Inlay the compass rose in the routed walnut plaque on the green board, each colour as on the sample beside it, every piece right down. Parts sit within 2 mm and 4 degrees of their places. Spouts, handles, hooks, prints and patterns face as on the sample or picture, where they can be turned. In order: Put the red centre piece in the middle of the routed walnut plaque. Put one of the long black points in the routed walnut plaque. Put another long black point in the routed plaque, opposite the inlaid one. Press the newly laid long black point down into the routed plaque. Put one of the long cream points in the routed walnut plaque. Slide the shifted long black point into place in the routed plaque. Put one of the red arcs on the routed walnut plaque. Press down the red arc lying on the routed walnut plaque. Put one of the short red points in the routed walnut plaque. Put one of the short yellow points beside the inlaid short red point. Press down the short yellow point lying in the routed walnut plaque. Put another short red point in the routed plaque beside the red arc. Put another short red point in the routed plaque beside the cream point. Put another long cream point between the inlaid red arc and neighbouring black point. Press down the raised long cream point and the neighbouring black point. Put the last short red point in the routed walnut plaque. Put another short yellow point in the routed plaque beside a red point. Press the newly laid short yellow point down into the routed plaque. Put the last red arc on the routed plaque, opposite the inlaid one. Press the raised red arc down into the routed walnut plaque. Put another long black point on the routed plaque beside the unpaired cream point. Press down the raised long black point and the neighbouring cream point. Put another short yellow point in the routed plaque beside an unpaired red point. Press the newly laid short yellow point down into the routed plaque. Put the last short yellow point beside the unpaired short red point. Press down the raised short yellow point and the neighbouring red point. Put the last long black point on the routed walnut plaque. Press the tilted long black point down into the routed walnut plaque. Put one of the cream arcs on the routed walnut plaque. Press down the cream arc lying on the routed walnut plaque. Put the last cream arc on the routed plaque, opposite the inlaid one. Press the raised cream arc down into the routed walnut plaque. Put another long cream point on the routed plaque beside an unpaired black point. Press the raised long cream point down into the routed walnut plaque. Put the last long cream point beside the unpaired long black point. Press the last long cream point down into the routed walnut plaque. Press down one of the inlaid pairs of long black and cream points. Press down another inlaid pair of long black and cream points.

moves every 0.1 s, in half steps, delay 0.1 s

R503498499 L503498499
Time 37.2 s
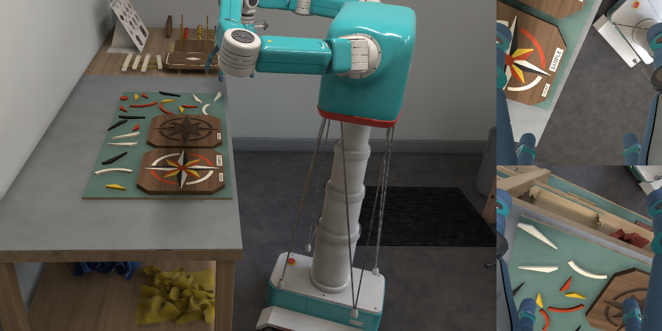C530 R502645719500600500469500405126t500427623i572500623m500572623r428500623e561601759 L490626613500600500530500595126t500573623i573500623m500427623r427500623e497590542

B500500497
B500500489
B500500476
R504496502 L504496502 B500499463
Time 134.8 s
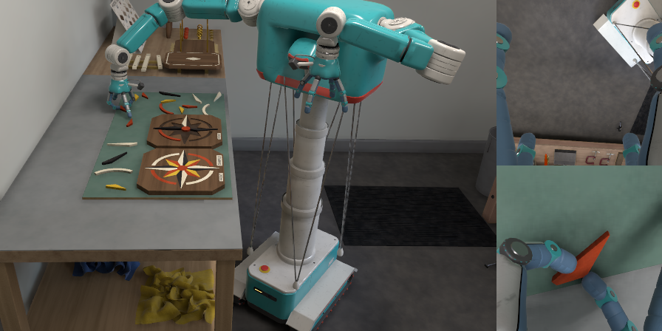C530 R385696688500600501414500450011t500488612i596500609m500513612r408500612e432604726 L554626559500600500418500558126t500573623i573500623m500427623r427500623e623590544

Ri496500503r501500500
Ri496500504m500496497r503500502
Ri496500503r505500504
R502498501t500502499i496500503r504500503
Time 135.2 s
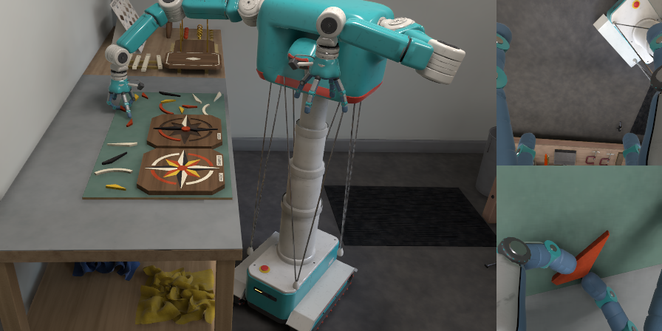C530 R385696687500600501414500450012t500487611i592500612m500512611r408500612e432604726 L553626559500600500418500558126t500573623i573500623m500427623r427500623e623590544

Ri496500503r505500504
R500496500i496500503
R500488500
R502476501
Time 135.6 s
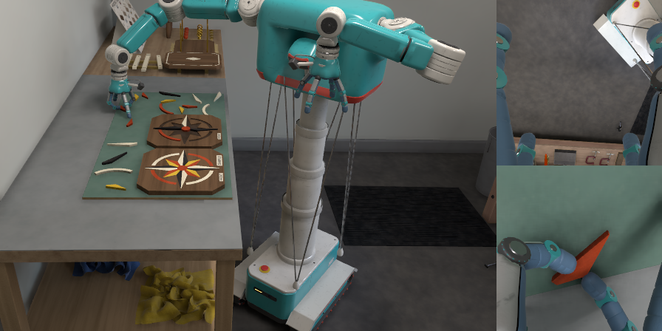C530 R385696687500600501414500450012t500487611i588500615m500512611r413500616e432604726 L554626559500600500418500558126t500573623i573500623m500427623r427500623e623590544

R508468497
R516464490500498500500
R534466477500496500500
R549470464500494500500
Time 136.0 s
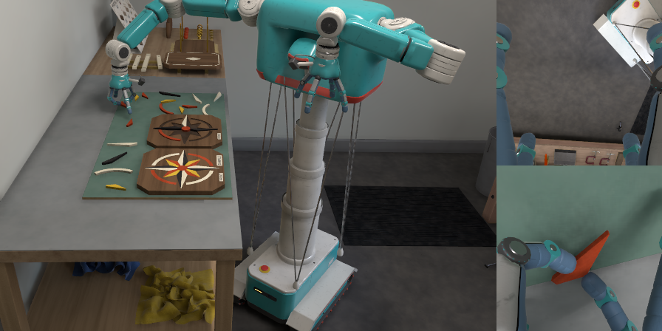C530 R386690686500600501414500449012t500487611i587500616m500512611r414500616e433600728 L554626559500600500418500558126t500573623i573500623m500427623r427500623e623590544

R566482453500492500500e502478501
R579492445500492500500e498486495
R583496441498490499500e496496489
R581498440498490499500
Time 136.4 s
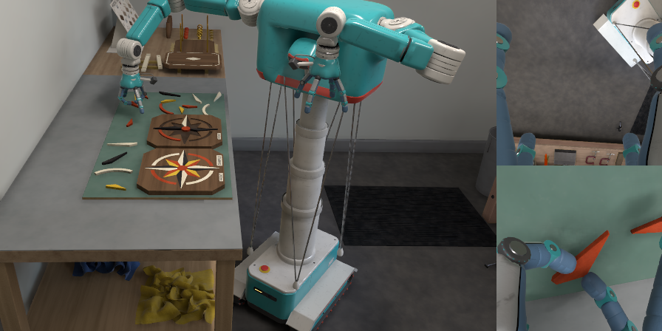C530 R400686676499600501417500444012t500487611i587500616m500512611r414500616e433595729 L554626559500600500418500558126t500573623i573500623m500427623r427500623e623590544

R583500441501490498500
R584496439501490498500
R583496441498490499500
R583498441498490499500
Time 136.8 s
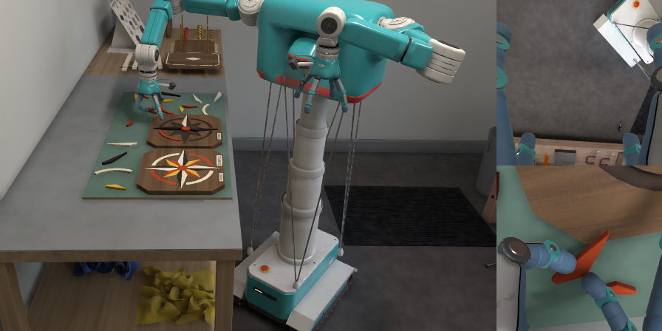C530 R419686663500600501421500438012t500487611i587500616m500512611r414500617e432597724 L553626559500600500418500558126t500573623i573500623m500427623r427500623e623590544

R583498441500490500500
R583498441500490500500
R581496440498490499500t500503498m500497499e493524443
R581496442500490500500e495522435
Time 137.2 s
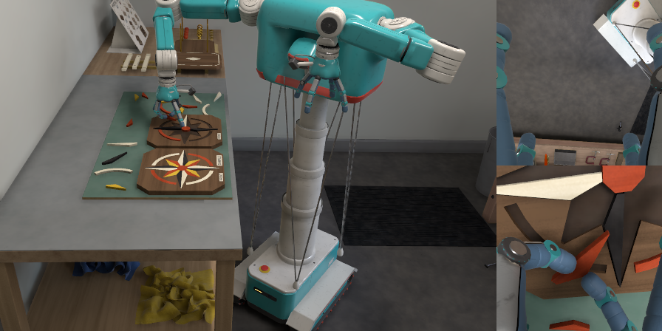C530 R437686650499600501427500432012t500487611i587500616m500512611r414500617e430603715 L553626559500600500418500558126t500573623i573500623m500427623r427500623e623590544

R572498449500492500500
R562500457498492499500
R547504468500494500500
R533508479500496500500m500495497
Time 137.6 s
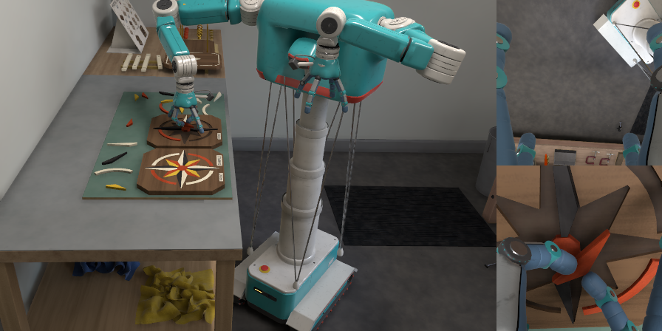C530 R453687638500600500431500427011t500488611i587500616m500513612r414500617e429608702 L554626559500600500418500558126t500573623i573500623m500427623r427500623e623590544

R520514487
R509516496
R504508500
hold
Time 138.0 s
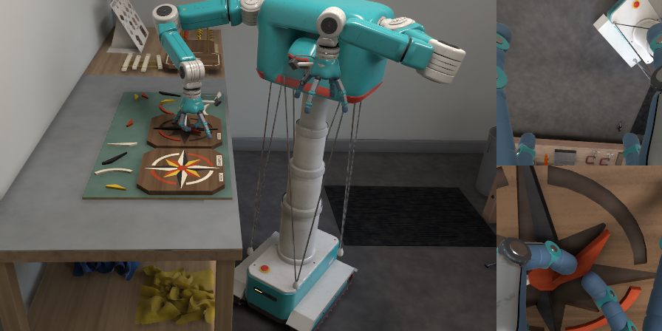C530 R458690635499600500433500426011t500488611i587500616m500513612r414500617e430612697 L553626559500600500418500558126t500573623i573500623m500427623r427500623e623590544

hold
hold
R499498502492500503500
R501500503485498508500
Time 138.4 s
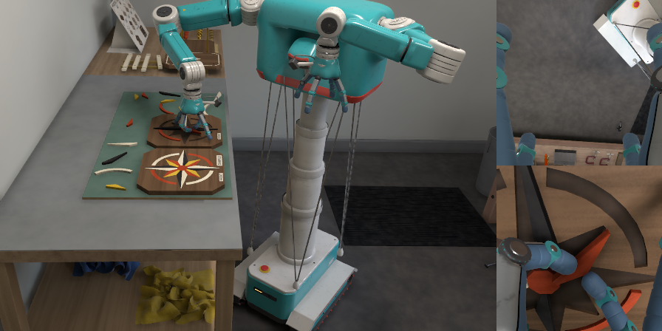C530 R458690634499600499433499426011t500488611i587500616m500513612r414500617e430612697 L553626559500600500418500558126t500573623i573500623m500427623r427500623e623590544

R501502503487498507500
R501504503
R499504502
hold
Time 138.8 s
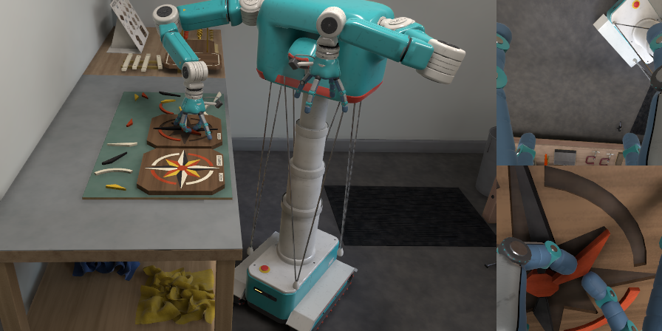C530 R458691635496600492433491426011t500488611i587500616m500513612r414500617e430613700 L554626559500600500418500558126t500573623i573500623m500427623r427500623e623590544

R501500503
hold
R499498502
R499498502
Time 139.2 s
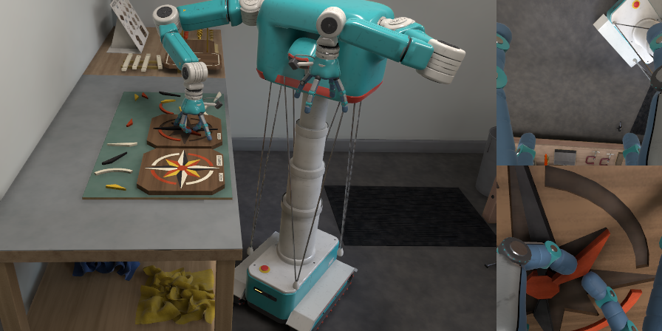C530 R458692635496600492434491426011t500488611i587500616m500513612r414500617e430613700 L554626559500600500418500558126t500573623i573500623m500427623r427500623e623590544

R499502502499500502500
R502504501
R502502501502500501500
hold
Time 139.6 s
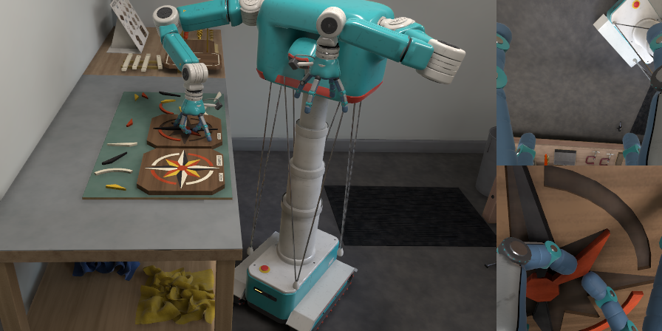C530 R458693635495600492434491426011t500488611i587500616m500513612r414500616e430614700 L554626559500600500418500558126t500573623i573500623m500427623r427500623e623590544

hold
hold
Rt500501500m500497498
Rt500501500m500499500
Rt500498500m500502500
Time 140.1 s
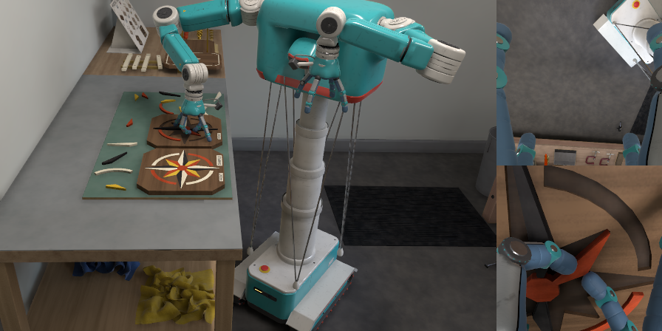C530 R458693635495600493434491426011t500488611i587500616m500513612r414500616e431614700 L553626559500600500418500558126t500573623i573500623m500427623r427500623e623590544

hold
hold
hold
R501492503
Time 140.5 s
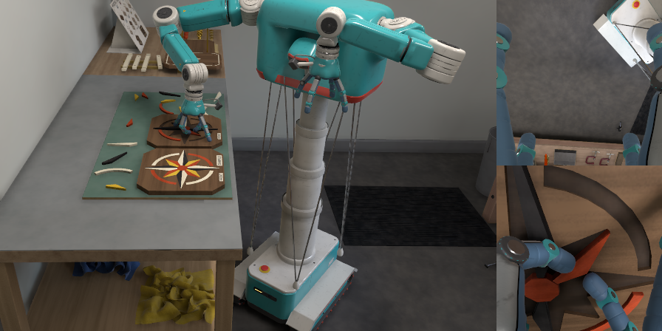C530 R458693635495600493434491426015t500486611i587500616m500514612r414500616e431614700 L553626559500600500418500558126t500573623i573500623m500427623r427500623e623590544

R501482503
R497472505500502500500t500498500i503500498m500503500r497500498
R492468512i506500496m500502499r494500495
R483474525500506500500i507500494r493500494
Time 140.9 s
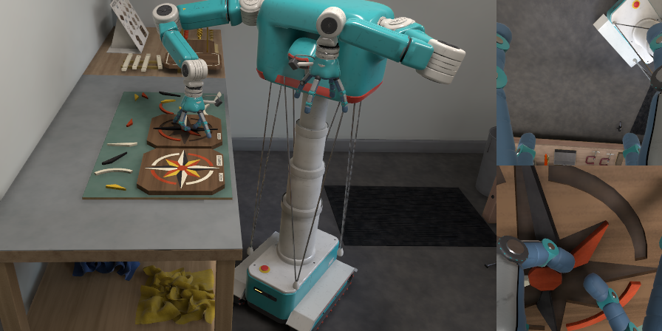C530 R457689636495600493433491426017t500485611i588500615m500515612r413500616e430612700 L554626559500600500418500558126t500573623i573500623m500427623r427500623e623590544

R470486541500510500500r493500494
R457494559503512499500i503500497
R445498575503514499500i504500496r496500497
R439498581501518498500
